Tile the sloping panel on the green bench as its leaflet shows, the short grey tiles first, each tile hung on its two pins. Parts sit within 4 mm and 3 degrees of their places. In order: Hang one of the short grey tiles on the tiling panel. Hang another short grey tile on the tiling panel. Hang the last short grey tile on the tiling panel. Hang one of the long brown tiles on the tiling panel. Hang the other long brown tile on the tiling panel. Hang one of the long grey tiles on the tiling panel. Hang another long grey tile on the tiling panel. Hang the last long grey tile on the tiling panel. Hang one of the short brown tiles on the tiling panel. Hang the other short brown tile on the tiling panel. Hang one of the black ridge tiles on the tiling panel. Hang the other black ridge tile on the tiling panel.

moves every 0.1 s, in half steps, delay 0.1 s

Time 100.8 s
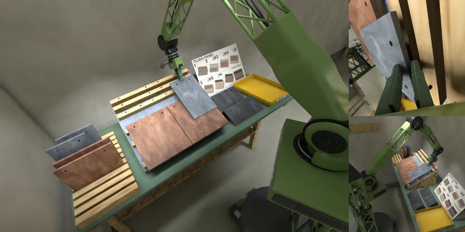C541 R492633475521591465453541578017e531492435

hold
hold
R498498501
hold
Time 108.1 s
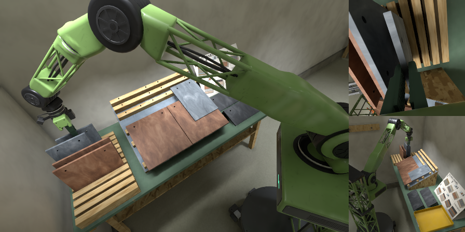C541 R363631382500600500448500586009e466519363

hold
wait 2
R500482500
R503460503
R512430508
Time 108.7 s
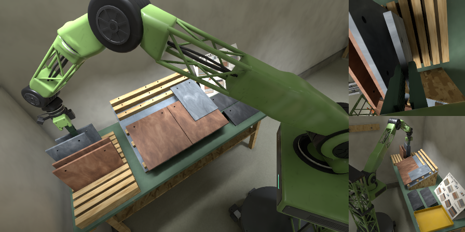C541 R363630382501600500448500586008e467518363

R523404514
R534396520
R541396525
R543400526
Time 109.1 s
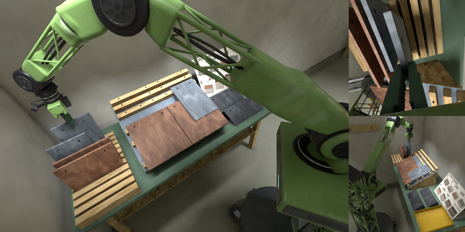C541 R368614385501600500448500586008e474509364

R543400526
R543400524
R546402529
R557416536
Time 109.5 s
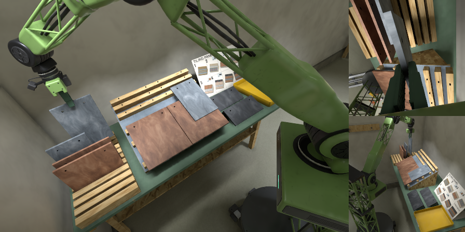C541 R379591391501600500448500586008e488493366

R572436542
R585462548
R592484550498500499500
R596498544
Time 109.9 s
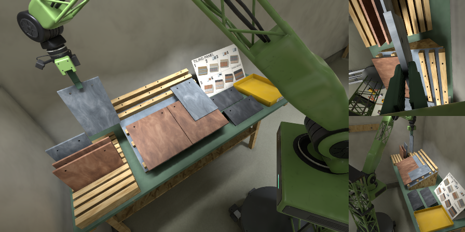C541 R392580399500600500448499586008e499483369

R600500537499500498500
R602502530499500498500
R603506524497500497500
R605510518495500495500
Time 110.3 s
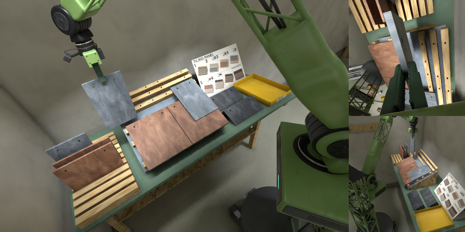C541 R414582408500600499448501585008e514473372

R605510510495500495500
R605512503495500497500
R607512502495500497500
R607514502495500495500
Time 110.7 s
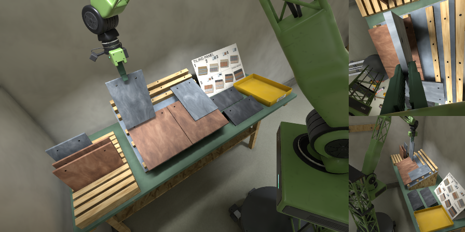C541 R440587410502600495448505585008e531463374

R605514501495500495500
R605514501495500497500
R603514501495500497500
R599512500495500495500
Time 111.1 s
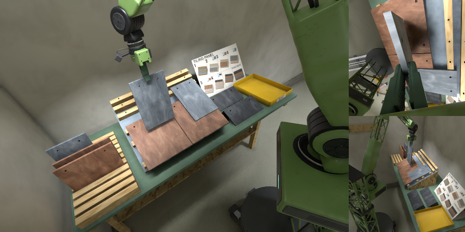C541 R460591411504600492448509585008e540458374

R591510500495500495500
R568506500495500497500
R543504501
R520500501
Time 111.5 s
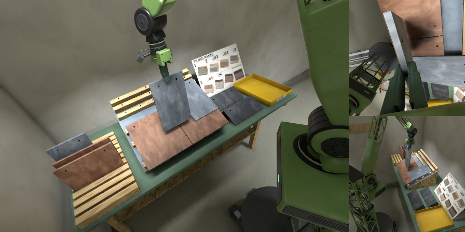C541 R480594411507599489449513585008e550454374

hold
hold
hold
R497508503498500499500
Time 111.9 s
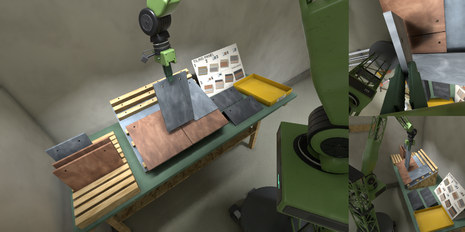C541 R482595411507599489449513585008e550454374

R495522509
R489528518
R486522523497500497500
R479514534495500497500
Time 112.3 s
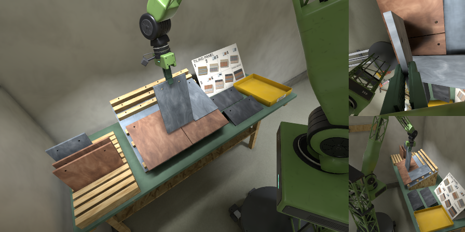C541 R481600413507599488449513585008e547456377

R472510549493500496500
R462518562494500498500
R458526570498500499500
R458532570498500499500
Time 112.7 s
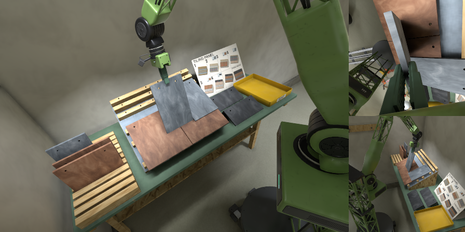C541 R474603424512597480450523583010e535465390

R459538568498500499500
R460546566498500499500
R462552562496500499500
R464554557497500497500
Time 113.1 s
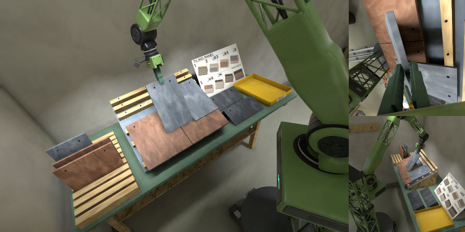C541 R465612438516595474451531581013e524477404

R467558553498500499500
R471558548498500499500
R476554541498500499500
R482546530500500500500
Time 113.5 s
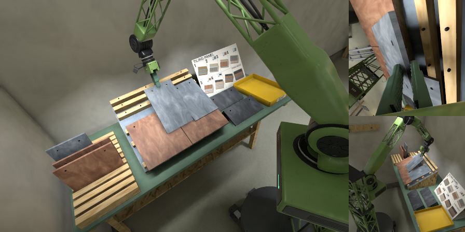C541 R459624448519593468452538579016e514491415

R486538521502500501500
R489532518501500502500
R491526516502500501500
R495520511505500503500
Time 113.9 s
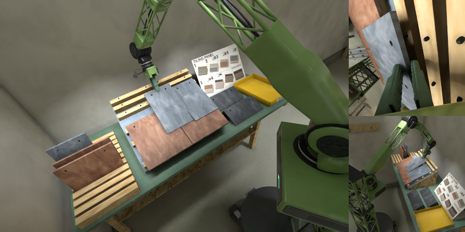C541 R456632453521591465453541578017e509498421

hold
hold
hold
R498498501503500503510
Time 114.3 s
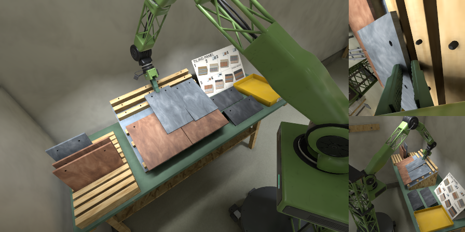C541 R456634453521592465453540578017e509499421

R498498501503500503505
hold
hold
R497502503502500501500
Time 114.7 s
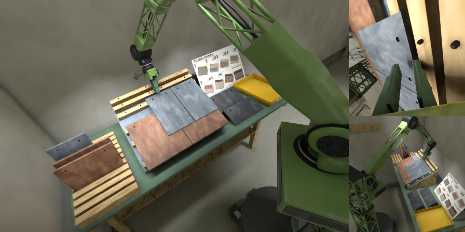C541 R456634453520592466452539579021e509498420

hold
hold
R494486509500500500507
R487468511501500502500
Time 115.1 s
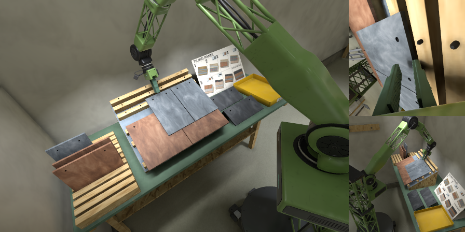C541 R456634453520592466452539579021e509498420

R469456494504500507500
R452458462508502510500
R438470438511502513500
R433480424510502515500
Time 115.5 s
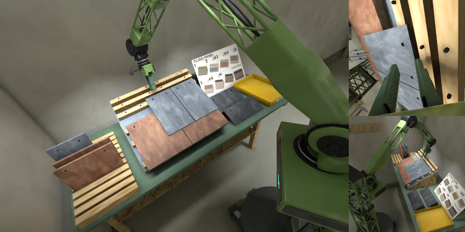C541 R450626451516594469451535580028e510494416

R433484418510502517500
R431484417510502517500
R433484420510502517500
R433484420510502517500
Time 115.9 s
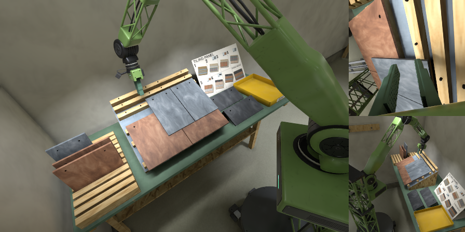C541 R435622434505597476449523583028e508487401

R433484420510502517500
R433484418509502519500
R431484419509502519500
R433482420512502518500
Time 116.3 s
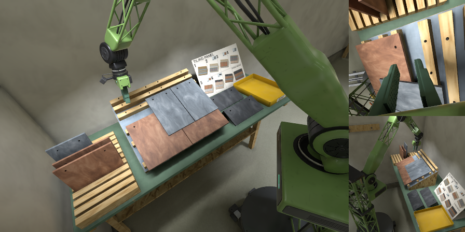C541 R420618416492598484448510585028e506483388

R433482418512502518500
R433484418510502517500
R433484420510502517500
R431482419510502517500
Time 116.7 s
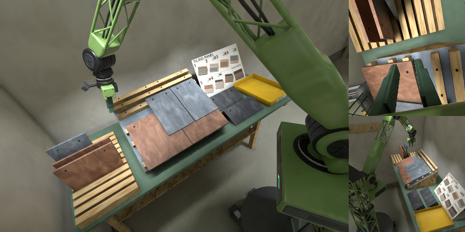C541 R405615398479597492449496586028e504480374

R431482419510502517500
R433482420510500517500
R438484423510500517500
R442484431510502517500
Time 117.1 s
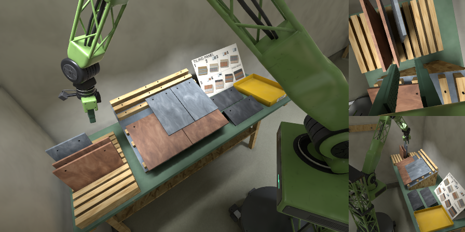C541 R388610378466594501451482585028e500480358

R456488447507502512500
R470492465504500507500
R486496484
hold
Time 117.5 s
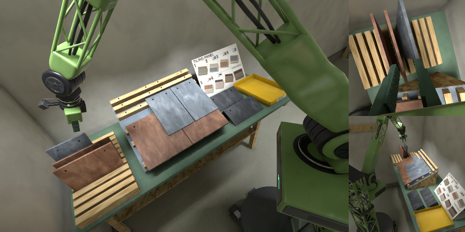C541 R380608369459591505454474585028e498481353

hold
hold
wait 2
R499500502
hold
